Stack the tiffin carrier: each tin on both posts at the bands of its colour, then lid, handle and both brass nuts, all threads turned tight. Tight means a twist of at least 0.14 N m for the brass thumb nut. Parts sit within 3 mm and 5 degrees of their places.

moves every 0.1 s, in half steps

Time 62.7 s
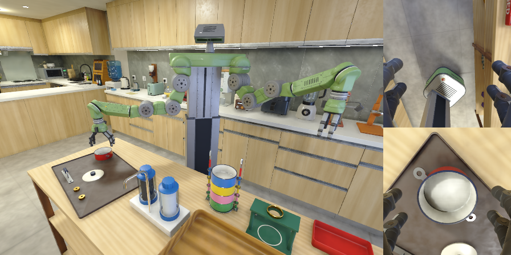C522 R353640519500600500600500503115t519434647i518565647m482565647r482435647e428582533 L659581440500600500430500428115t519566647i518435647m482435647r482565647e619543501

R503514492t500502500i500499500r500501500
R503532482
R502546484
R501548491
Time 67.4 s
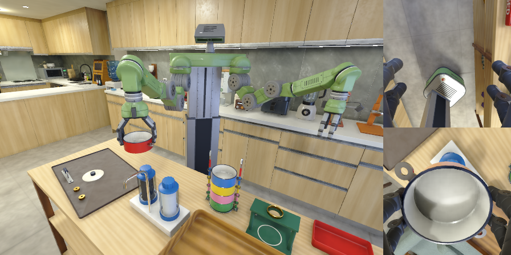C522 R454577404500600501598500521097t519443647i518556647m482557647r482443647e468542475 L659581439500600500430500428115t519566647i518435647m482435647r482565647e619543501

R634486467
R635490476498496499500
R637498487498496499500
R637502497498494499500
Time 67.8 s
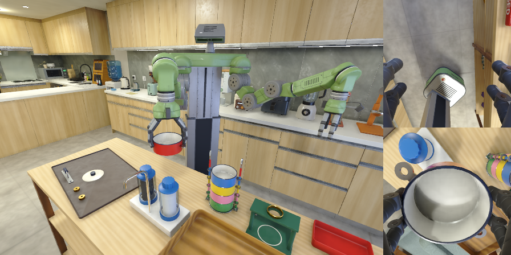C522 R484576398500600500597500524097t519443647i518556647m482557647r482443647e482540471 L659581439500600500430500428115t519566647i518435647m482435647r482565647e619543502

R638508510
R635512520498496499500
R634518529
R631522537501496498500
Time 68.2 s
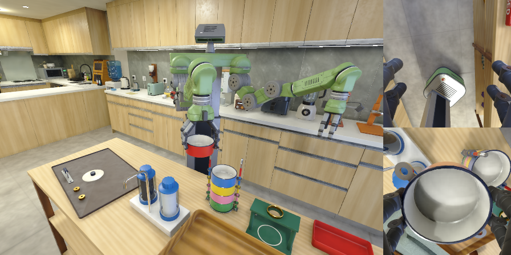C522 R513579402499600500596501526097t519443647i518556647m482557647r482443647e497544473 L659581440500600500430500428115t519566647i518435647m482435647r482565647e619543502

R624526544501496498500
R613526548
R588522543498498499500
R562516534
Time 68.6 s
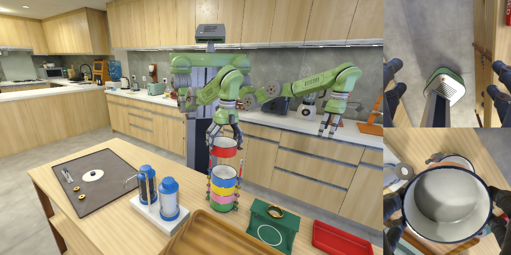C522 R536585411499600499596501528097t519443647i518556647m482557647r482443647e508550478 L659581440500600500430500428115t519566647i518435647m482435647r482565647e619543501

R531506519501498498500
hold
hold
hold
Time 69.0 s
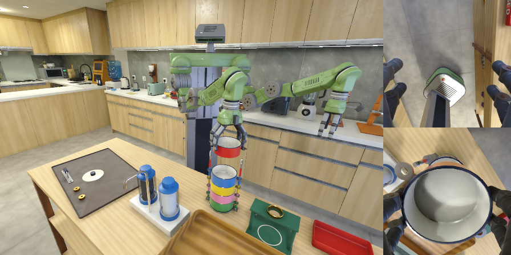C522 R538585412500600500596500529097t519443647i518556647m482557647r482443647e510550479 L659581439500600500430500428115t519566647i518435647m482435647r482565647e619543501

hold
hold
R497498505
R494498505
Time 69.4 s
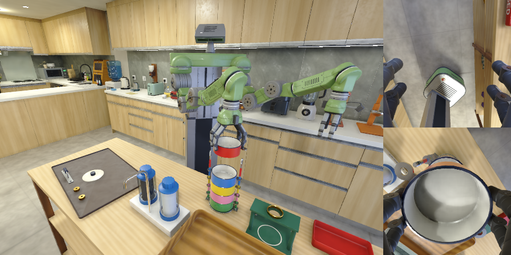C522 R538585412500600500596500529097t519443647i518556647m482557647r482443647e510550479 L659581440500600500430500428115t519566647i518435647m482435647r482565647e619543501

R494498505
hold
hold
hold
R498518503
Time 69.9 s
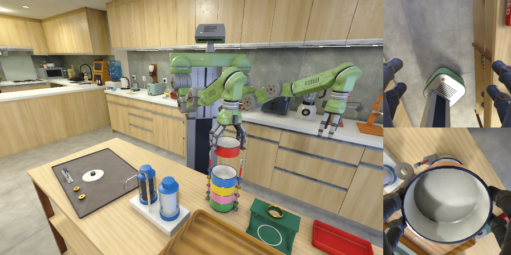C522 R538585412500600500596500529097t519443647i518556647m482557647r482443647e510551479 L659581440500600500430500428115t519566647i518435647m482435647r482565647e619543501

R496540502e498530499
R496548502500502500500e498528503
R496540502e498522503
R498532503
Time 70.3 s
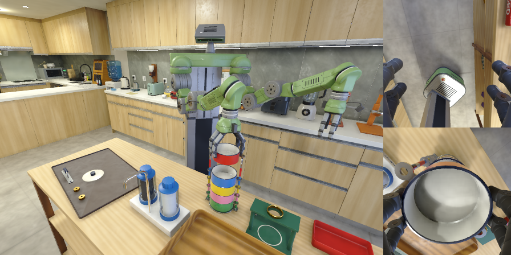C522 R538594412500600500596500528097t519443647i518556647m482557647r482443647e510556480 L659581440500600500430500428115t519566647i518435647m482435647r482565647e619543501

R498524503
R498510503
hold
hold
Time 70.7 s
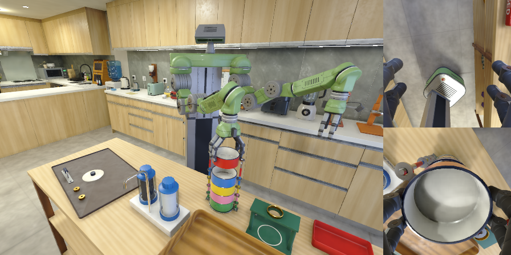C522 R538598412500600500596500528097t519443647i518556647m482557647r482443647e510559481 L659581440500600500430500428115t519566647i518435647m482435647r482565647e619543501

R495528504
R496556502e498536503
R496560502
R498542503
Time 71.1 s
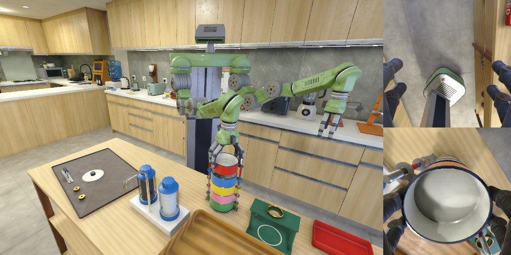C522 R538607412500600500596500528097t519443647i518556647m482557647r482443647e509565481 L659581440500600500430500428115t519566647i518435647m482435647r482565647e619543501

R498524503
hold
hold
hold
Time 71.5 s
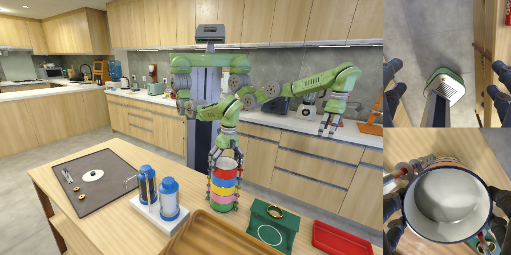C522 R538610412500600500596500528097t519443647i518556647m482557647r482443647e509567482 L659581440500600500430500428115t519566647i518435647m482435647r482565647e619543501

hold
hold
R496500502
hold
R496500502
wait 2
R496502502t500506501i500489501m500490501r500512501
Rt500501500i500500501m500500501r500500501
Rt500499500i500501500m500501500r500499500
R498500503t500498500i500501500m500501500r500498500
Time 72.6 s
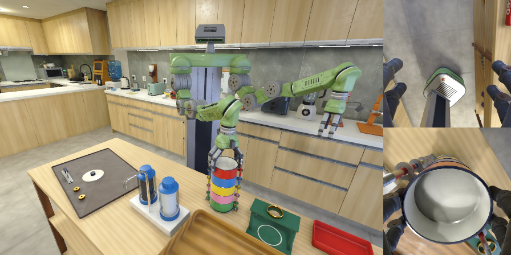C522 R538610412500600500596500528100t519442647i518558647m482559648r482442647e509567482 L659581440500600500430500428115t519566647i518435647m482435647r482565647e619543501

R498486503t500498500i500501500m500501500r500498500
R498464503t500497500i500502500m500502500r500498500
R499432502t500494500i500506500m500507500r500494500
R498408503
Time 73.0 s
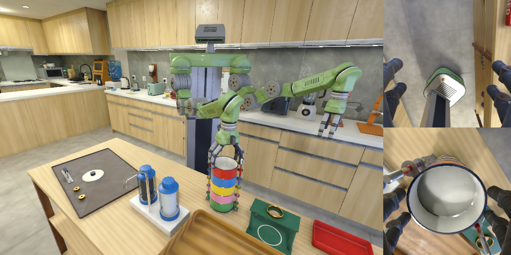C522 R538603412500600500596500528107t519438647i518561647m482561648r482439647e509562481 L659581439500600500430500428115t519566647i518435647m482435647r482565647e619543501

R498402503m500504500
R496412502m500501500
R496444502m500500499
hold
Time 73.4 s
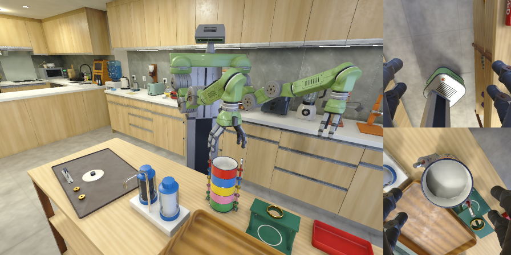C522 R538586412500600500596500528114t519434647i518565647m482565647r482435647e510548480 L659581440500600500430500428115t519566647i518435647m482435647r482565647e619543501

R496498502
hold
R492496501t499503500i500499500m500497500r500502500
R461484492500498500500t499509500i500493500m500492500r500508500
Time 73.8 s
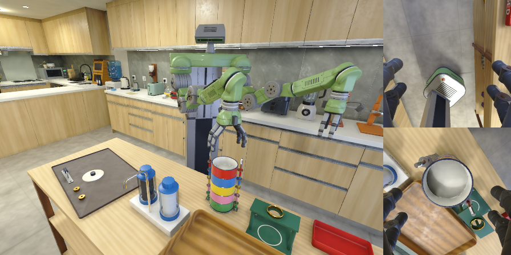C522 R537586412500600500596500528113t519435647i518564647m482565647r482435647e509548480 L659581439500600500430500428115t519566647i518435647m482435647r482565647e619543501

R428472481500494500500t500512500i500489500m500488500r500511500e467482484
R395470472500492500500i500490500m500488500r500511500e453484479
R374472470500492500500t500506500i500490500m500488500r500511500e444486475
R363478472500490500500t500504500i500489500m500488500r500511500
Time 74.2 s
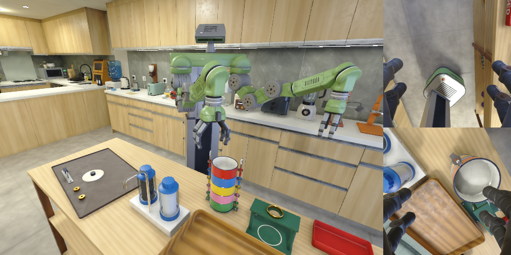C522 R518580406500600500594500533090t519447647i518553647m482551646r482448647e500544477 L659581440500600500430500428115t519566647i518435647m482435647r482565647e619543501

R364484474500490500500t500504500i500489500m500488500r500511500
R365488480500488500500t500506500i500489500m500488500r500511500
R364492484500488500500t500508500i500489500m500488500r500512500
R362498490499488502500t500509500i500488500m500488500r500512500e434504483
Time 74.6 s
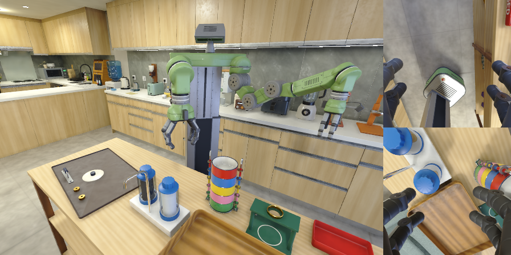C522 R489578401501600501591499541070t518454647i518540647m482537647r482461647e486540474 L659581440500600500430500428115t519566647i518435647m482435647r482565647e619543502

R361504495499488502500t500509500i500488500m500488500r500512500e434510485
R361510499499488502500t500509500i500489500m500495500r500506500
R362512505499486502500t500512500i500494500m500495500r500506500
R364520512500486500500t500512500i500496500r500504500
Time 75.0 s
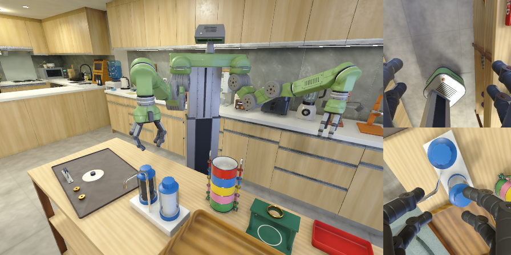C522 R459580400500600501587500549046t518466647i518527647m482528647r482471647e471542472 L659581439500600500430500428115t519566647i518435647m482435647r482565647e619543501

R365524517498486499500t500503499i500494499m500494499r500507499
R368530524499486502500t500506498i500488497m500488497r500513497
R373538530499486502500t500503499i500498499m500498499r500502499
R377542535499486502500t500508499i500494498m500495499r500505498
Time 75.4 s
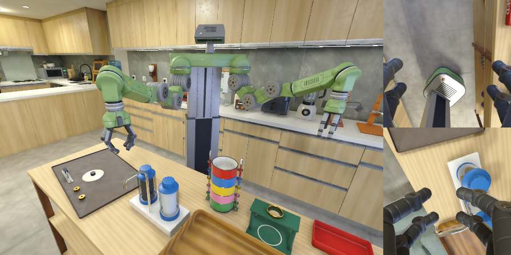C522 R431586404501600500581499558029t518474646i518519645m482519645r482481645e457545474 L659581440500600500430500428115t519566647i518435647m482435647r482565647e619543501

R379548542499486502500t500501501i500506502m500506502r500494502
R385552551499486502500
R391558557499486502500i500506501
R394562562499486502500r500498500
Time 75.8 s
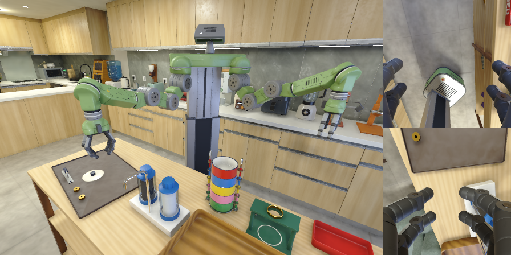C522 R406598414501600500575500567033t518475647i518524647m482524647r482476647e445551479 L659581439500600500430500428115t519566647i518435647m482435647r482565647e619543501

R401568567499488502500
R409570573499488502500m500501500
R414574576500488500500
R420574581500488500500
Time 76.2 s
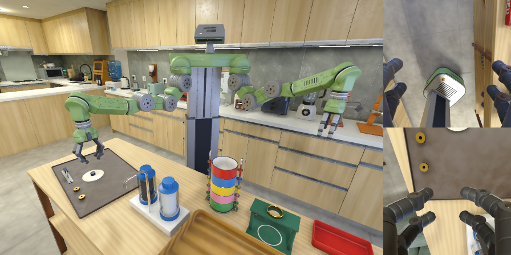C522 R385613429501600500568499573034t518475647i518525646m482525647r482475647e435561487 L659581440500600500430500428115t519566647i518435647m482435647r482565647e619543501

R428578584500488503500
R433580587500488503500
R439582589499490502500
R445580588499492502500
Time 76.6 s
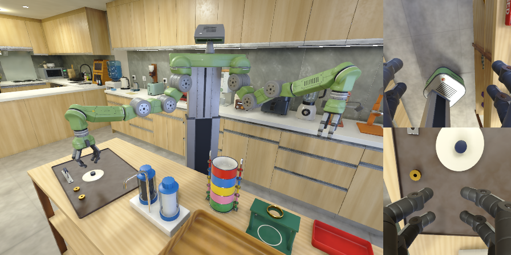C522 R370631447501600500561500579034t518475647i518525646m482525647r482475647e429571497 L659581440500600500430500428115t519566647i518435647m482435647r482565647e619543501

R451576586500492500500
R465562571500494500500
R477546553499496502500
R489522529500498503500
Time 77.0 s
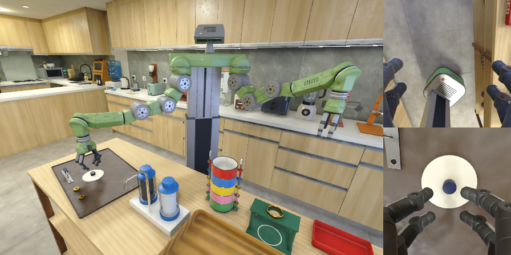C522 R362645461501600500558500582034t518475647i518525646m482525647r482475647e426578504 L658581440500600500430500428115t519566647i518435647m482435647r482565647e619543501

hold
hold
hold
R502498501
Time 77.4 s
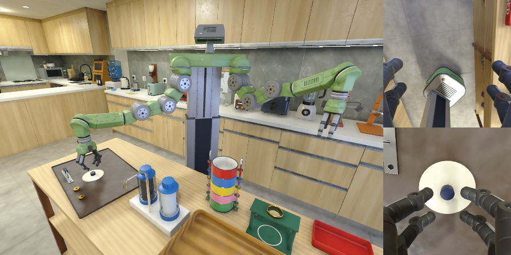C522 R361646462500600500557500582034t518475647i518525646m482525647r482475647e426579505 L659581439500600500430500428115t519566647i518435647m482435647r482565647e619543501

hold
R502512501t500505500i500496500m500495500r500505500
R503536502
R504550501t500505500i500496500m500495500r500505500
